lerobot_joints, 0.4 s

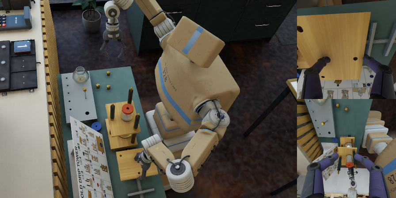R joints 144 52 -107 122 -71 44 -4, 315 -234 361, 4 34 -94, -99 11 0, 40, tips 0 -29 146, 0 28 146. L joints 98 39 -122 128 -61 -23 75, 325 257 61, 18 -3 -98, 14 99 0, 77, tips 0 48 146, 0 -46 147. Torso joints 463. Base. Camera 614 665 1436, -29 -47 -83, -93 35 13
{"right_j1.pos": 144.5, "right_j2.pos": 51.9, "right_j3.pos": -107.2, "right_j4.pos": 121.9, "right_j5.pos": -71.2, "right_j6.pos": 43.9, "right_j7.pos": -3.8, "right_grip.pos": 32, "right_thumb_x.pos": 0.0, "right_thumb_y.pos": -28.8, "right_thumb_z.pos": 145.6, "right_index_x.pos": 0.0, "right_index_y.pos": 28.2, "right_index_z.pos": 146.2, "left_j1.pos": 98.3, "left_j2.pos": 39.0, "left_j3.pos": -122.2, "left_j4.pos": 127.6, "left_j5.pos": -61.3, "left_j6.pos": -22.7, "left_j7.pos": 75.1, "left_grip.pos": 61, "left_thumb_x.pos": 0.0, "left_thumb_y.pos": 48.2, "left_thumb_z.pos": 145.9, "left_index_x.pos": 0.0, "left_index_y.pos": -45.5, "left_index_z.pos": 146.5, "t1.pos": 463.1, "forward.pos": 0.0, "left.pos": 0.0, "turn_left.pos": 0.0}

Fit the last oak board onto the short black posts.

{"right_j1.pos": 144.5, "right_j2.pos": 51.9, "right_j3.pos": -107.2, "right_j4.pos": 121.8, "right_j5.pos": -71.3, "right_j6.pos": 43.9, "right_j7.pos": -3.8, "right_grip.pos": 32, "right_thumb_x.pos": 0.0, "right_thumb_y.pos": -29.2, "right_thumb_z.pos": 145.7, "right_index_x.pos": 0.0, "right_index_y.pos": 27.9, "right_index_z.pos": 146.1, "left_j1.pos": 114.6, "left_j2.pos": 43.7, "left_j3.pos": -114.2, "left_j4.pos": 133.6, "left_j5.pos": -68.7, "left_j6.pos": -2.9, "left_j7.pos": 65.4, "left_grip.pos": 50, "left_thumb_x.pos": 0.0, "left_thumb_y.pos": 20.9, "left_thumb_z.pos": 142.1, "left_index_x.pos": 0.0, "left_index_y.pos": -6.8, "left_index_z.pos": 137.6, "t1.pos": 463.1, "forward.pos": 0.2, "left.pos": 0.1, "turn_left.pos": 0.0}
